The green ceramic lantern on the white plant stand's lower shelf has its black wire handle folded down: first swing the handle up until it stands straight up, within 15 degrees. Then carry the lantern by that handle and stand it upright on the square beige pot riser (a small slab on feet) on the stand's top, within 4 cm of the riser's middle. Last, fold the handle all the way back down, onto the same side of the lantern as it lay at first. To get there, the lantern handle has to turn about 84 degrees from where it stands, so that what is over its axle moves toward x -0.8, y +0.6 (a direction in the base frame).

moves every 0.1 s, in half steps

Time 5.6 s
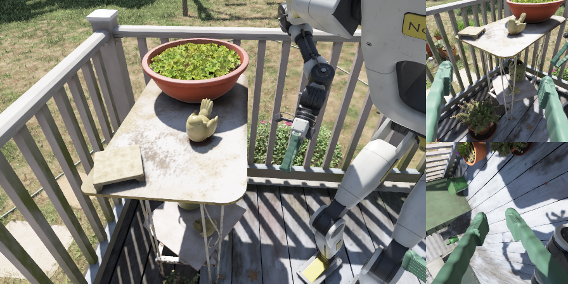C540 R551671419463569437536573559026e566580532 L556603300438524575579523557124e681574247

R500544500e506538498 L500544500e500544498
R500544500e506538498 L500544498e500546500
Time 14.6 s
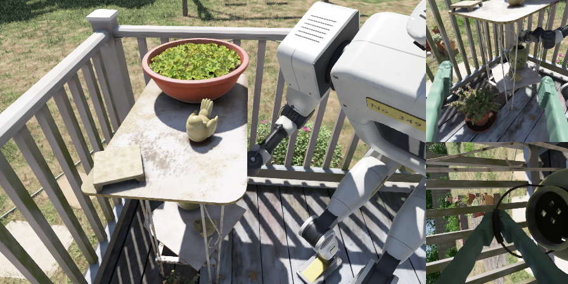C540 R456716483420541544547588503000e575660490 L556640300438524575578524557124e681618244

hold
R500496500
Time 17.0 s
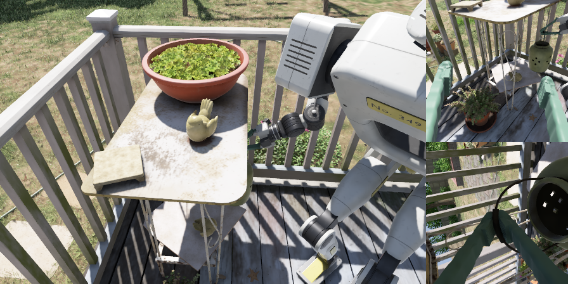C540 R510690468411546495545588510000e605609521 L556640300438524575578524557124e681618244

R567512468502466486500
R563516470502468486500
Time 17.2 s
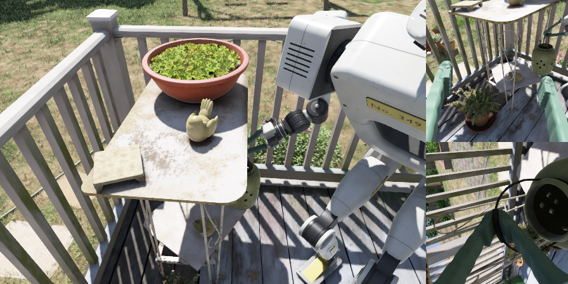C540 R517692464415551484548586517000e602602525 L556640300438524575578524557124e681618244

R561518472504468486500
R559518472504466486500
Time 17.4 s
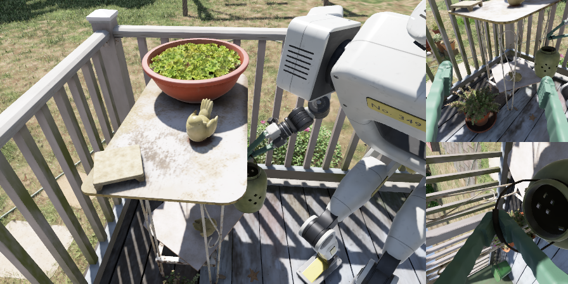C540 R524694461420555475550583524000e599597528 L556640300438524575578524557124e681618244

R557518474504466486500e441460528
R555520474504466488500
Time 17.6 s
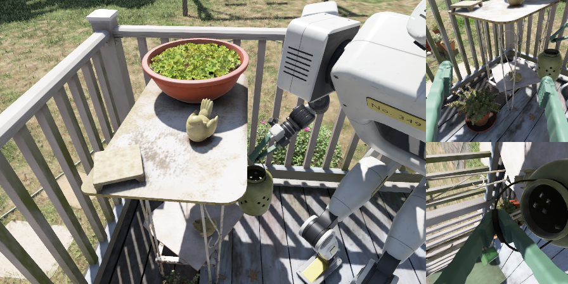C540 R530697458427559466550580532000e593593531 L556640300438524575578524557124e681618244

R555520476504466488500
R555520478504468488500
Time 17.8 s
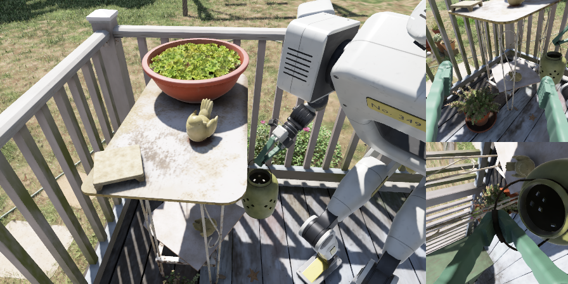C540 R536699456435563458549578540000e587591533 L556640300438524575578524557124e681618244

R553520478504468488500
R549520479504468490500
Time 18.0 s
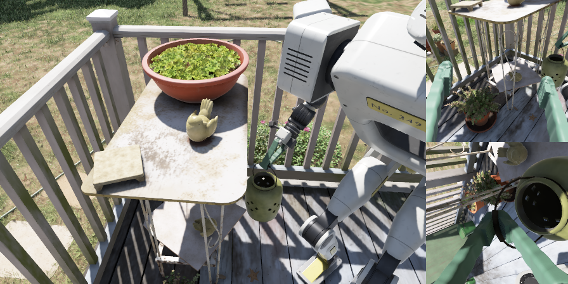C540 R541702453443566451547575547000e582589534 L556640300438524575578524557124e681618244

R546518483504470492500
R542514485504472492500
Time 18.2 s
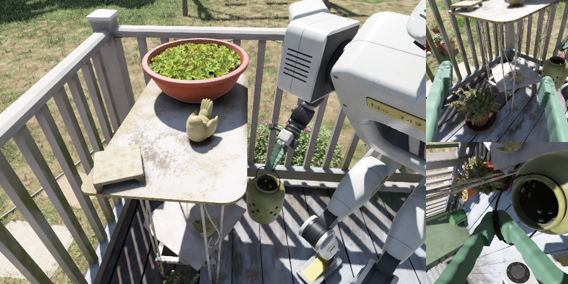C540 R546705452450568446543573553000e577589535 L556640300438524575578524557124e681618244

R536510487502476492500
R530510489502480494500
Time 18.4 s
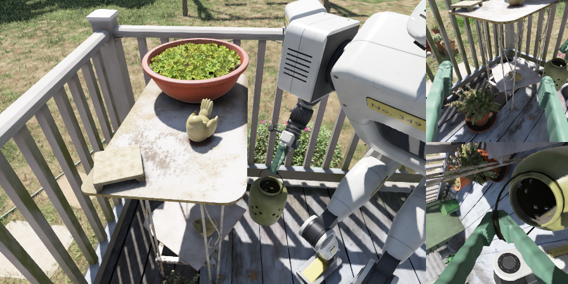C540 R549706450455570444541572556000e573589535 L556640300438524575578524557124e681618244

R526508491502484496500
R520504495502486498500
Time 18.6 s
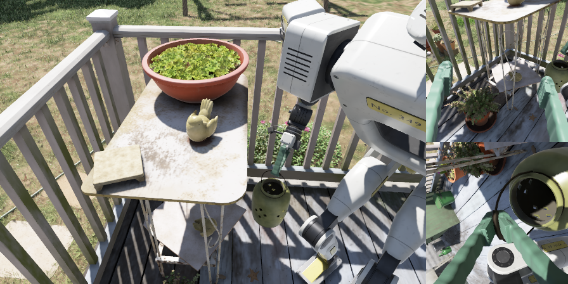C540 R552707449460571441539571559000e570590535 L556640300438524575578524557124e681618244

R516502498502490498500
R510500498
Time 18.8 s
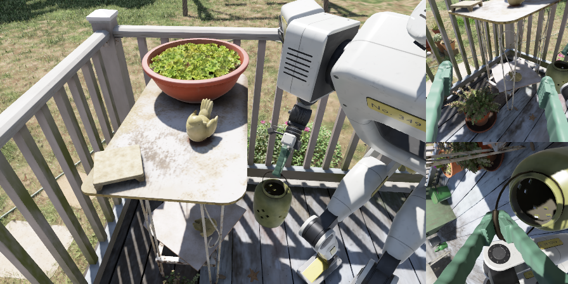C540 R553708449464571440537570561000e568590535 L556640300438524575578524557124e681618244

R506496500500498500500
hold
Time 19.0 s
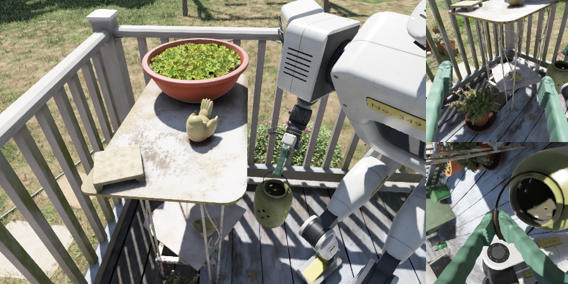C540 R554708449464571440536570561000e568590535 L556640300438524575578524557124e681618244

hold
R500496500
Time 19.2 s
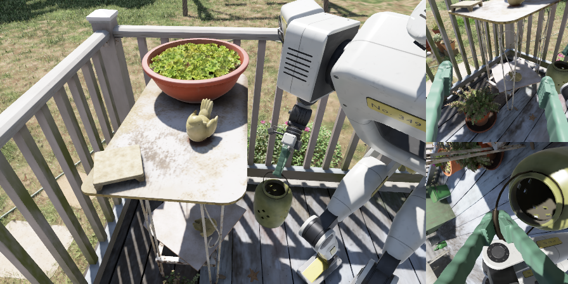C540 R554708449464571440536570561000e568590535 L556640300438524575578524557124e681618244

hold
R502492500 L500496500
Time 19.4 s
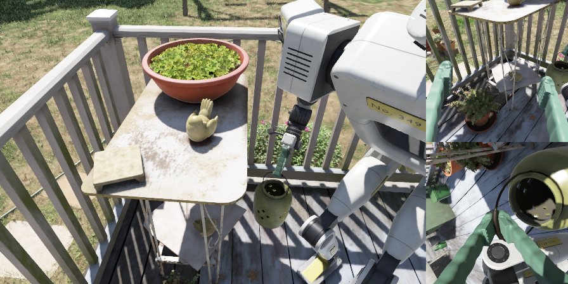C540 R554708449464571440536570561000e568590535 L556640300438524575578524557124e681618244

R502484500e498486502 L500488500e500494504
R500476500e502478504 L502480500e500486506
